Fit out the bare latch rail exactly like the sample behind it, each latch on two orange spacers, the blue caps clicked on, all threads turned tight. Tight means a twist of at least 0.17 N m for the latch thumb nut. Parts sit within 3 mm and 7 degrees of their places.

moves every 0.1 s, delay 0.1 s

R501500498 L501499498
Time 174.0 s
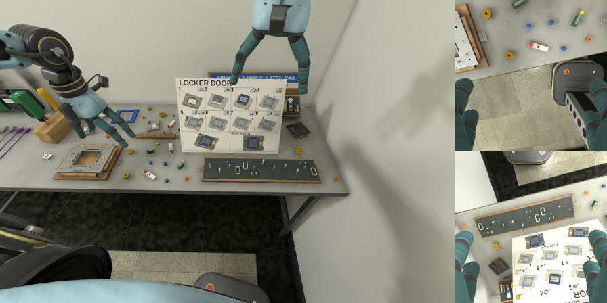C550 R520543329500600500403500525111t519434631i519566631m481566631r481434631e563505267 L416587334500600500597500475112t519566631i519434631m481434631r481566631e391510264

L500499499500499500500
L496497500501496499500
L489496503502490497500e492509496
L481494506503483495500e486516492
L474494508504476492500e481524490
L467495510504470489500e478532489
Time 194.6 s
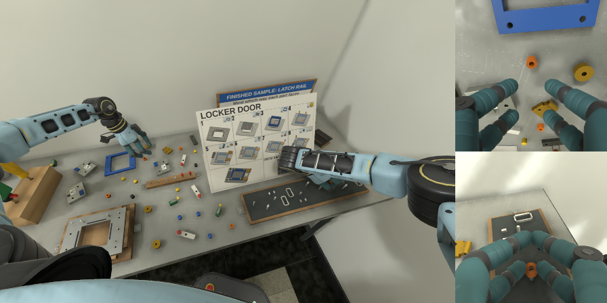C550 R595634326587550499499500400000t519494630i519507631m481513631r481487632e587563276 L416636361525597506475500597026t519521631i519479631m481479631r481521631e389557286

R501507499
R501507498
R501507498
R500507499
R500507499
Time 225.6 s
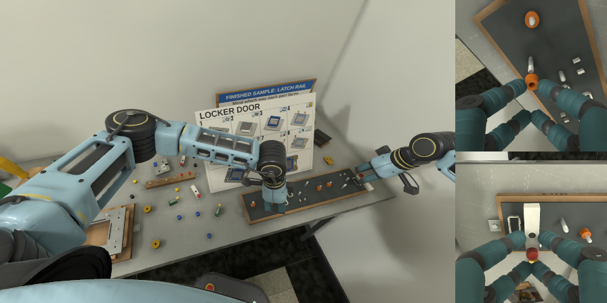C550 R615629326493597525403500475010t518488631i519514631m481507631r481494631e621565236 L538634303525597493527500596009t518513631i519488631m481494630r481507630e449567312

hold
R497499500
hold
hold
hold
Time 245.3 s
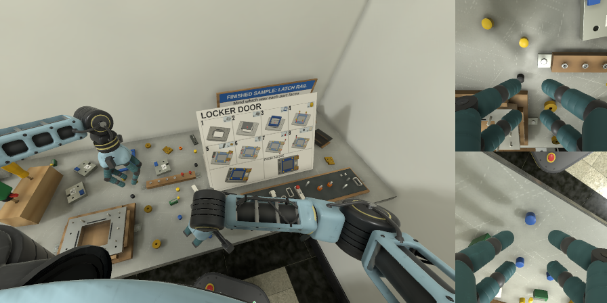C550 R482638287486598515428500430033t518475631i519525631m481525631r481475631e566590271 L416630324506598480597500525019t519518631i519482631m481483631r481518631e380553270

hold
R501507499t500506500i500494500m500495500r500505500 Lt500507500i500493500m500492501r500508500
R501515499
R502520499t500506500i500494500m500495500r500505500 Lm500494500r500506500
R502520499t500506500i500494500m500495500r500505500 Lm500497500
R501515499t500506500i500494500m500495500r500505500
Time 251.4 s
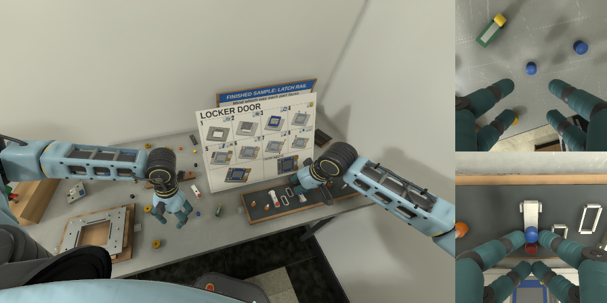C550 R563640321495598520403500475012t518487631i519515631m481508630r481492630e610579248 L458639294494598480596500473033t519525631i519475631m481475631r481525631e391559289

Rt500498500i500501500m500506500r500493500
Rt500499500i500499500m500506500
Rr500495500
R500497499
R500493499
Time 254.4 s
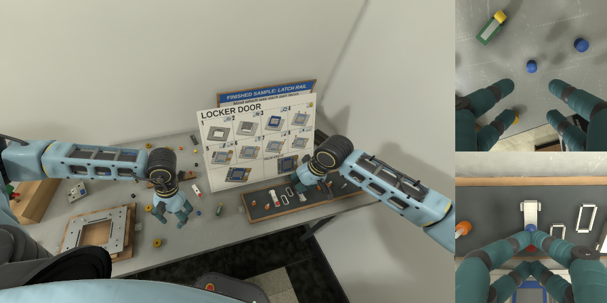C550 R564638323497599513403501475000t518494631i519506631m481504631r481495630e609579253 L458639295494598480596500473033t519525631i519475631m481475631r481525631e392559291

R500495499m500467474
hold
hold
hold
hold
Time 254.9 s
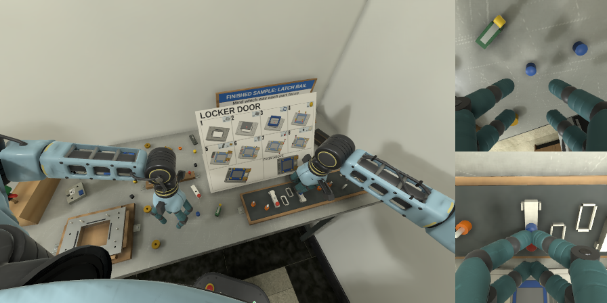C550 R563638321497599513403500475000t519494631i519506632m481504630r481495630e608579251 L458638294494598480596500473033t519525631i519475631m481475631r481525631e390559289

R502487498500502500500t500526483i500462471 L499508498t500498500i500503500m500503500r500497500
R508479496501505500500t500520487i500468477m500473480r500527480 L499515498500501500500t500495500i500505500m500505500r500494500
R529477491502513500500t500501497i500490492m500493493r500508493 L499520498i500505500m500505500
R551480486504520501500t500484501i500512499m500514500r500487500e527482467 L500520499t500495500i500505500m500505500r500494500
R569487481505524501500t500481501i500519500m500519501r500481501 L501516499t500495500i500505500m500505500r500494500
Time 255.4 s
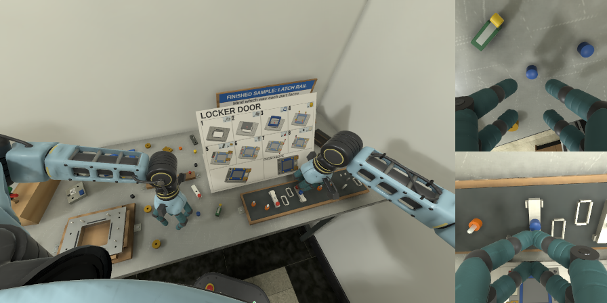C550 R566632321497599515402500481000t519495630i519505631m481505630r481495630e611577249 L458643294494598480596500473026t519521631i519479631m481479631r481521631e392561290

R577493478505526500500r500483502 L501511499t500495500i500505500m500505500r500494500
R580498477505527500500i500511501 L500506499t500495500i500505500m500505500r500494500
R578499478505526499500 Lt500495500i500505500m500505500r500494500
R566499481504523499500 L499501499t500495500i500505500m500505500r500494500
R551499485503518498500 Lt500497500i500505500m500505500r500494500
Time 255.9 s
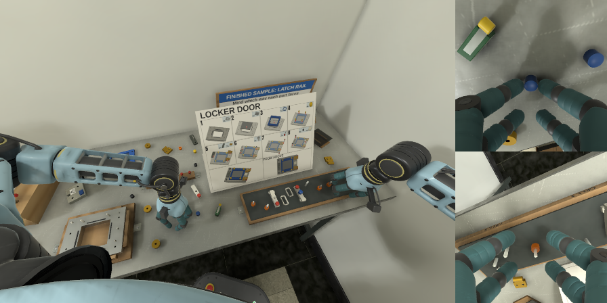C550 R597629313503597522402499518030t519476631i519523631m481523631r481477631e622568229 L457647294494598480596500472012t519514631i519485631m481486631r481512631e392562291

R531500491502511499500 Lt500501500i500501500m500505500r500494500
R515500495501505499500 Lm500505500
Lm500505500
Lt500497499i500505499m500503499r500497499
Lt500493498i500509497m500507496r500492496
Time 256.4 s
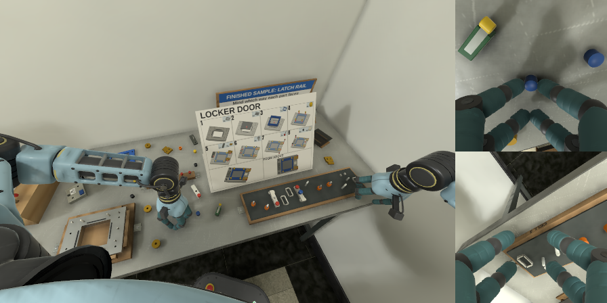C550 R611629309508597524406500534031t519476631i519524631m481524631r481476631e624565222 L457647294494598480596500472012t519514631i519486632m481492632r481506632e392562291

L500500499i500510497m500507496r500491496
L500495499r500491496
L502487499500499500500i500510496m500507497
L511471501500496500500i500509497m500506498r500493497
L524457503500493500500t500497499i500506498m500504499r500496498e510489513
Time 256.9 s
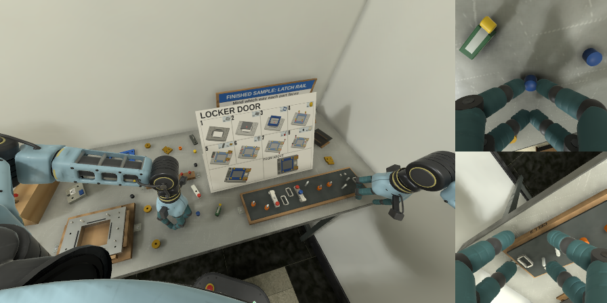C550 R611629309509597524406500534031t519476631i519524631m481524631r481476631e624565222 L458645294494598480596500473009t519512631i519487631m481493631r481505631e392562290

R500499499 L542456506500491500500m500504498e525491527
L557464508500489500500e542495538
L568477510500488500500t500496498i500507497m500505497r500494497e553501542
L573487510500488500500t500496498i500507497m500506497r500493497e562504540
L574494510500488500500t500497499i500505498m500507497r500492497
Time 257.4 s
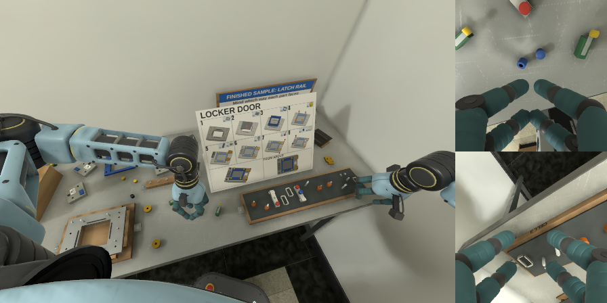C550 R611629309509597524406500534031t519476631i519524631m481524631r481476631e624565222 L475630297496598480599501485002t519510630i519491630m481492631r481505631e403559301

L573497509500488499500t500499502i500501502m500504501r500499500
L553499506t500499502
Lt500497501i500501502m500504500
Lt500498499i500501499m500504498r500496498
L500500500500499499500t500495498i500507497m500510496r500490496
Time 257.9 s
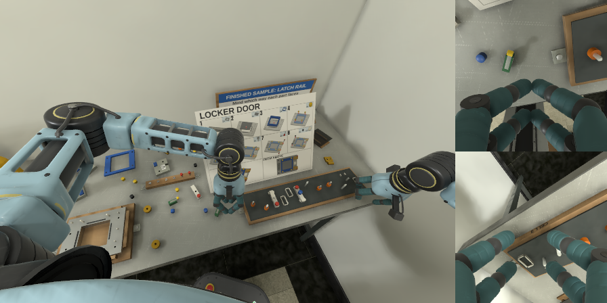C550 R610629309509597524406500534031t519476631i519524631m481524631r481476631e623565221 L500629300499598479600501499000t519507631i519493631m481493632r481506632e425562311

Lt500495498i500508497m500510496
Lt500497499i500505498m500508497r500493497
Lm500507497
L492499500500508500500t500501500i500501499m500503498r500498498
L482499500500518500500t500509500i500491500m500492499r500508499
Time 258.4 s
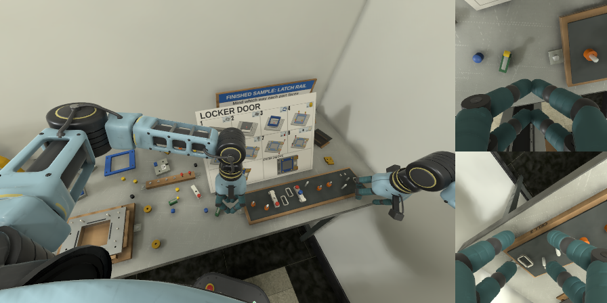C550 R611629309509597524406500534031t519476631i519524631m481524631r481476631e624565222 L501629301500598479600500500000t519506631i519494631m481494632r481506632e426562311

L467500501500533500500t500517500i500483500m500483499r500517499
L455501501500546500500t500516500i500482501m500482500r500518500
L450507502500554499500i500488500m500487500
L450515502500558500500
L459522501500552500500m500498500r500502500
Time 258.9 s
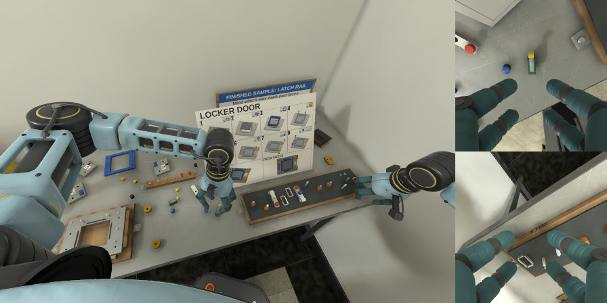C550 R611629309509597524406500534031t519476631i519524631m481524631r481476631e624565222 L488630301490598482589500454031t519524631i519477631m481477631r481523631e418560309

L472524500500543501500
L486519499500529500500
L494511499
L498504499500506500500
hold
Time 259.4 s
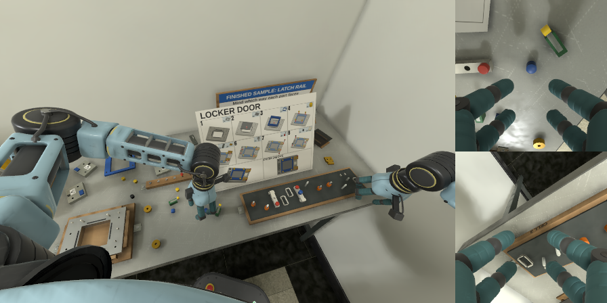C550 R611629309509597524406500534031t519476631i519524631m481524631r481476631e624565222 L477638302482598490550500413034t519525631i519475631m481475631r481525631e414562307

hold
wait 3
L498500500
hold
hold
hold
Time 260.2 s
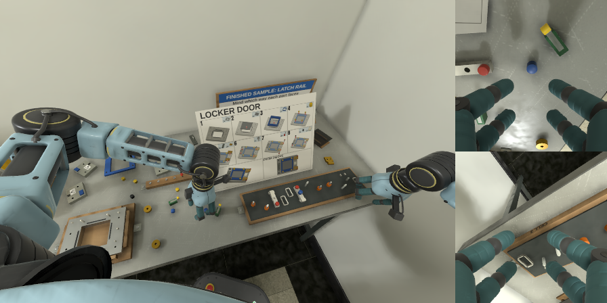C550 R611629309509597524406500534031t519476631i519524631m481524631r481476631e624565222 L476638302482598490548500413034t519525631i519475631m481475631r481525631e413562307

L499508499t500498500i500502500m500503500r500497500
L499516499t500495500i500505500m500506500r500494500
L500521498t500495500e507506502
L500520499t500495500i500505500m500506500r500494500
L499516499t500495500i500505500m500506500r500494500
L499511499t500495500i500505500m500506500r500494500
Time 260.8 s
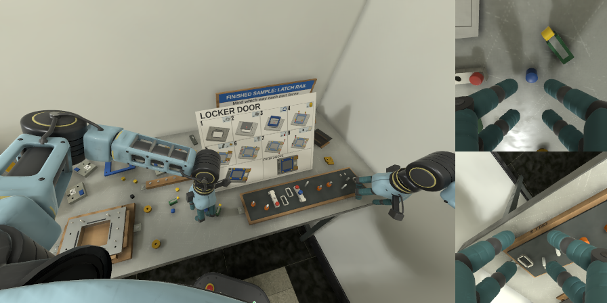C550 R611629309509597524406500534031t519476631i519524631m481524631r481476631e624565222 L477644302482598490549500413024t519520631i519480631m481481631r481519631e415564307

L499506499t500495500i500505500m500506500r500494500
Lt500495500i500505500m500506500r500494500
Lt500495500i500505500m500506500r500494500
Lt500495500i500505500m500506500r500494500
Lt500500499i500499500m500506500r500494500
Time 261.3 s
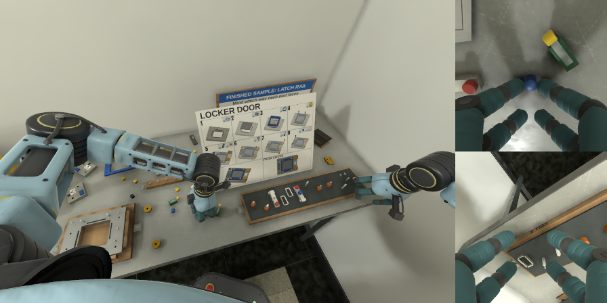C550 R611629309509597524406500534031t519476631i519524631m481524631r481476631e624565222 L477647302482598490548500413011t519513631i519486631m481490631r481511631e415565307

Lt500498499i500503499m500502499r500497499
Lt500494498i500508497m500506497r500494497
L499501499t500493498i500509497m500507496r500493496
hold
L499500499i500509497
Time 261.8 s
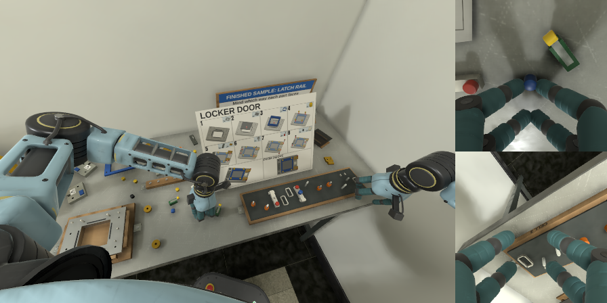C550 R611629309509597524406500534031t519476631i519524631m481524631r481476631e624565222 L476647302482598490548500413009t518511631i519486631m481494631r481506631e415565307

L499495499
L501486499500497500500
L514469501500487500500
L529455502500475500500
L548455504500466500500
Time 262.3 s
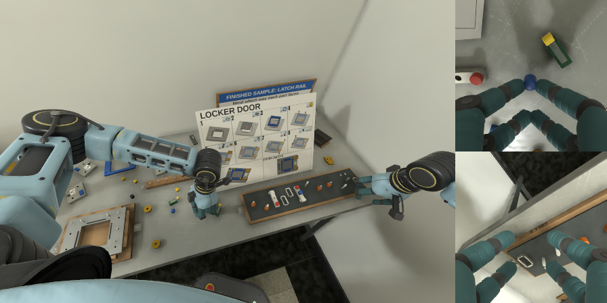C550 R611629309509597524406500534031t519476631i519524631m481524631r481476631e624565222 L479641302483598489555500417009t518511631i519486631m481494630r481506631e415563307

L563464505500461500500
L574477506499459500500
L579488505499459500500
L580495505500459500500
L580499505501459500500
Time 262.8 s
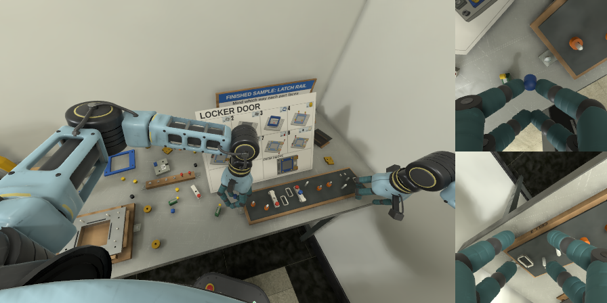C550 R611629309509597524406500534031t519476631i519524631m481524631r481476631e624565222 L507629305491598481591501459009t518511631i519486631m481494630r481506631e433562313

L579505505501458499500
L575511505501459499500
L560519504501465498500
L541524503501473498500
L521519501501483499500
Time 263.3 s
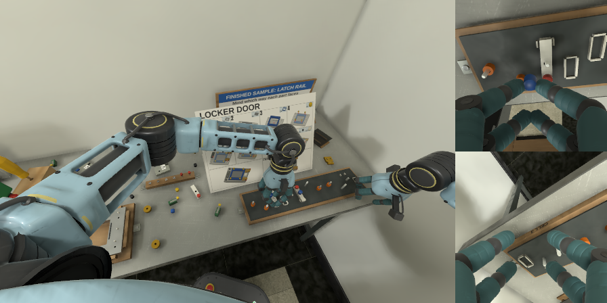C550 R610629309509597524406500534031t519476631i519524631m481524631r481476631e623565222 L537633307502598479599501514009t518511631i519486631m481494630r481506631e459567310

L508511500
L501504500501497499500
hold
hold
hold
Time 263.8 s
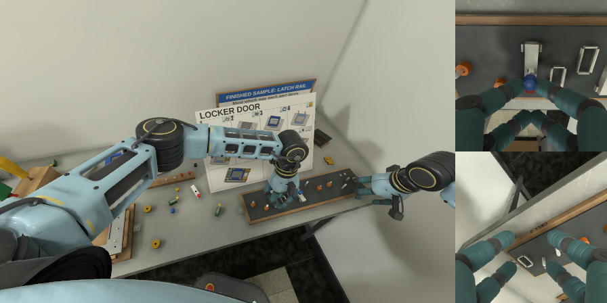C550 R610629309509597524406500534031t519476631i519524631m481524631r481476631e624565222 L541637307505598480597500525009t518511631i519486631m481494630r481506631e464569308

L499500501
L499501503
L499502503
L499504502
L499505500
L498506500
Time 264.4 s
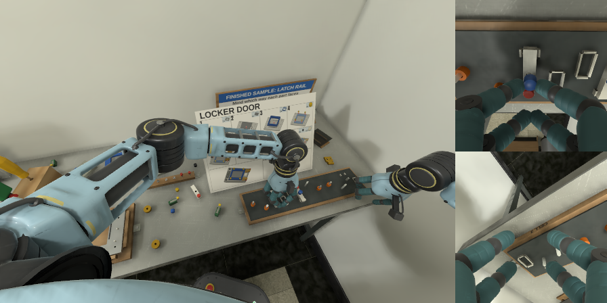C550 R610629309509597524406500534031t519476631i519524631m481524631r481476631e624565222 L541638308505598480597500525009t518511631i519486631m481494630r481506631e464570308

L498505499
hold
L499502499
L499501500
hold
hold
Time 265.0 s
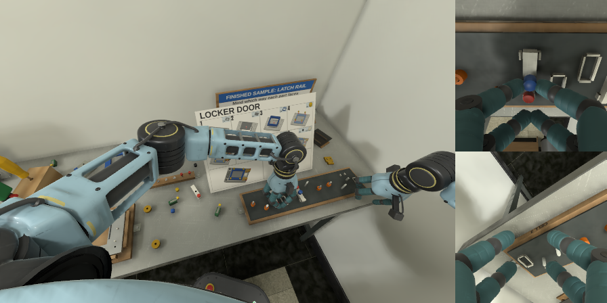C550 R610629309509597524406500534031t519476631i519524631m481524631r481476631e624565222 L541640308505598480597500525009t518511631i519486631m481494630r481506631e464570308

Lt500496499i500508498m500505498r500495498
Lt500498499i500503499m500502499r500498499
Lt500501500i500499500m500499500r500501500
Lt500503500i500497500m500497500r500503500
Lt500505500i500495500m500495500r500505500
Lt500506500i500494500m500492500r500509500
Lt500503500i500498500m500492500
Li500502500
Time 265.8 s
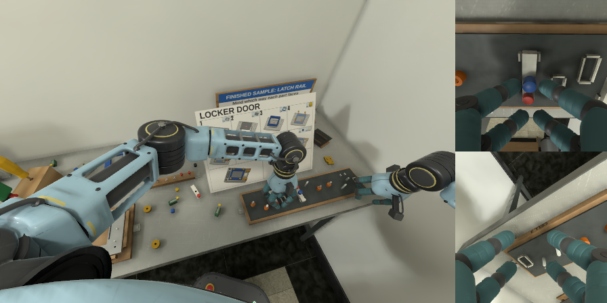C550 R610629309509597524406500534031t519476631i519524631m481524631r481476631e624565222 L541640308505598480597500525019t518516631i519481631m481489631r481511631e464571307

hold
L498496499
L498492499
L498490499504500501500
L498491498507500501500
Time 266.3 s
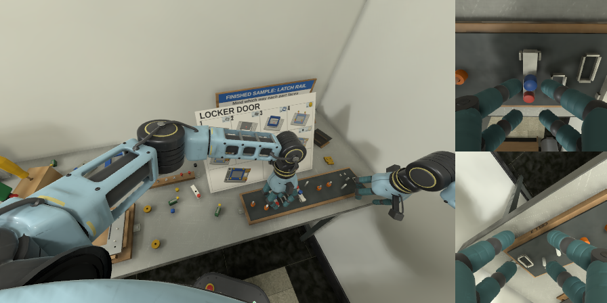C550 R610629309509597524406500534031t519476631i519524631m481524631r481476631e624565222 L541640308505598480597500525018t518517631i519483631m481483631r481517631e464570308

L498494498507500501500
hold
hold
hold
Lt500495500i500505500m500504500r500496500
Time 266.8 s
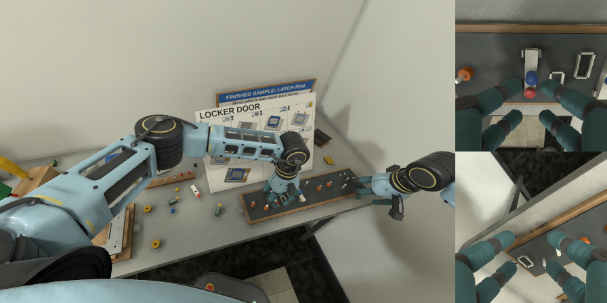C550 R610629309509597524406500534031t519476631i519524631m481524631r481476631e624565222 L541637309504599487597500525018t518517631i519483631m481483631r481517631e464568309

Li500506500
Lt500495500r500496500
Lt500495500i500506499m500504500r500496500
Lt500495500i500506499m500504500r500496500
Lt500495500i500505500m500504500r500496500
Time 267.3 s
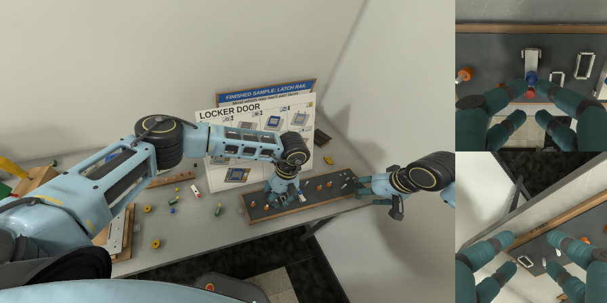C550 R610629309509597524406500534031t519476631i519524631m481524631r481476631e624565222 L541637308504599487597500525004t518510631i519490631m481488631r481512631e464568309

Lt500495500i500504500m500504500r500496500
Lt500496500i500503500m500504500r500496500
L499500499i500503500m500504501r500496501
L499503499m500504500r500496500
L499508499t500495498i500507497m500504498r500495498
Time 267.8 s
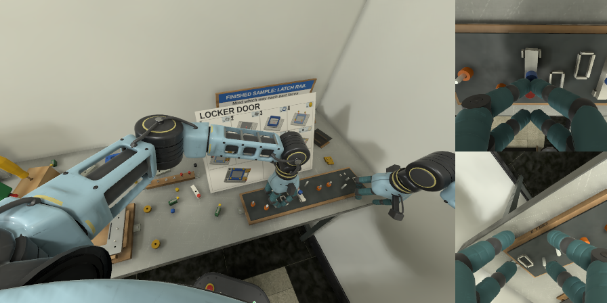C550 R610629309509597524406500534031t519476631i519524631m481524631r481476631e624565222 L541637308504599487597500525000t518506632i519493632m481493631r481507632e464568309

L499512499t500492497i500511495m500509496r500491496
L498517499t500491496i500513494m500510495r500490495
L498518499t500491496i500514494m500511495r500489495
L498515500t500490496i500515493m500511494r500488494
L498507500t500489496i500517493m500513494r500487493
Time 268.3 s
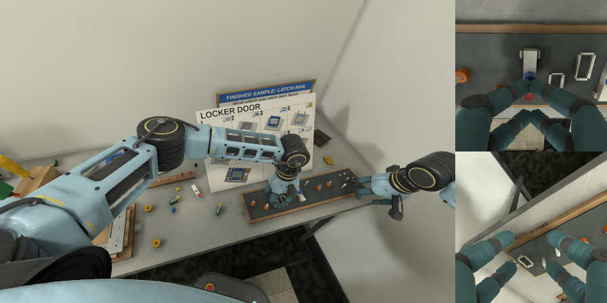C550 R611629309509597525406500534031t519476631i519524631m481524631r481476631e624565223 L542639310504599489597499525000t518505631i519493631m481494631r481505631e465569309

L498498500t500488495i500518492m500514493r500486492
L498496500i500519491m500515492r500485491
Lt500487494i500521490m500516491r500484491
Lt500486493i500522489m500517491r500483491
Li500523488m500518490r500482490
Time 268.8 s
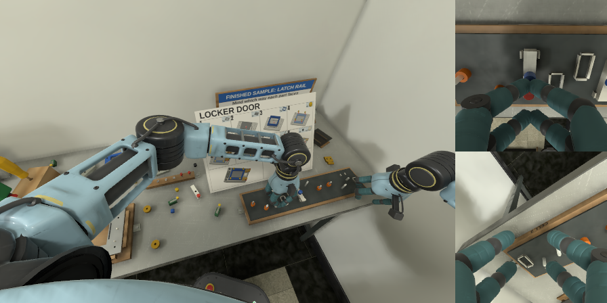C550 R610629309509597524406500534031t519476631i519524631m481524631r481476631e623565222 L541638308503599487597500525000t518505631i519492632m481494631r481505630e464568308

L498497499t500484492i500524487m500519489r500481489
Lt500484491i500525486m500520488r500480488
R492499499 L497493499t500487493i500521488m500517490r500483490
R479499498 L495485499t500506499i500500497m500497499r500503499
R460499498 L483479500501498500500t500528502i500472501m500471502r500530502
R442499499 L461478502501497501500t500539500i500463500m500461501r500538501
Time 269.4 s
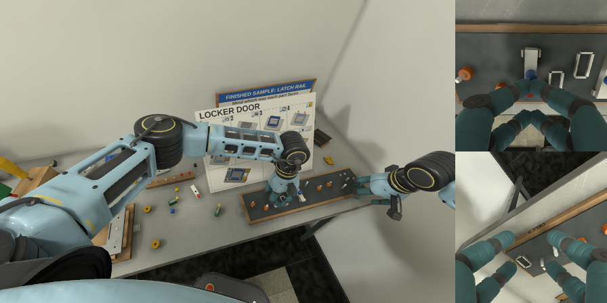C550 R608629309509597524406500534031t519476631i519524631m481524631r481476631e623565222 L541636308504599487597500525000t518506631i519494631m481494630r481506630e463567309

R429499499 L439482504501496501500t500532499i500465500m500466500r500535500e443484514
R422499499 L424489504501495501500e430486510
R419499499 L418495504501495501500t500506499r500509499e423491502
R420499498 L417498503501495501500e423493494
R420499498 L418500503501495501500
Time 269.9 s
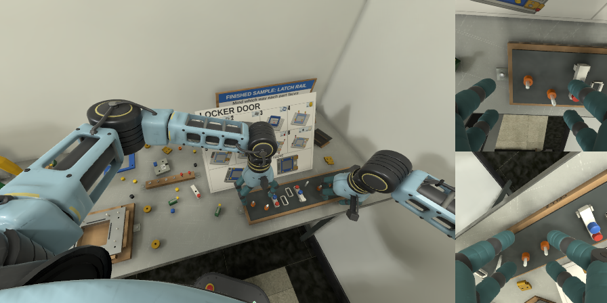C550 R581629308509597524406500534031t519476631i519524631m481524631r481476631e620572233 L518629310504599489595499530073t518545631i519456631m481456631r481545631e440562313

R420499498 L418500503501495502500
R420499498 L417501504501494502500
R420499498 L417500504501494502500
R421500498 L417500504501495502500
R421499498e444514543 L417500504501495502500
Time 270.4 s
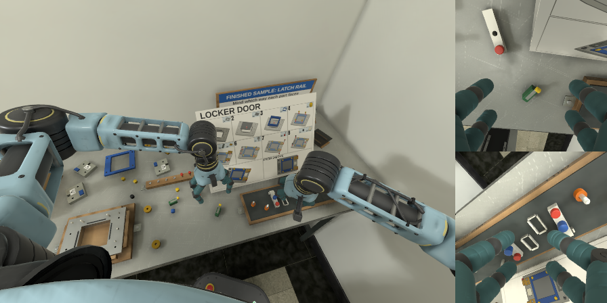C550 R547629308509597524406500534031t519476631i519524631m481524631r481476631e605584252 L484629312505600492593499538075t518546631i519455631m481455631r481546631e408559304

R421499498 L417501503501495502500
R421499498 L418501503501495502500
R421502497 L418500503501495502500
R423507497 L418500504501495502500
R432514497 L418500504501495502500
